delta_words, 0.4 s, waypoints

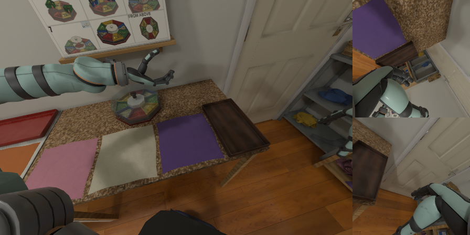R 376 290 162, 0 100 0, 33 0 94, 81, tips 13 -10 103, 18 89 104, 3 89 105. L -53 162 372, 79 -38 48, -48 -87 11, 59, tips 12 -3 104, 18 -75 105, 3 -75 105. Base. Head 20 36. Camera 1265, -6 75 66, 100 8 0

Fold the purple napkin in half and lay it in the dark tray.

R right 0 tipaway 0 L left 12 down 46 away 64 tipnear 50 ccw 28 tipright 23 open 1i500500500m500500500 B500500500
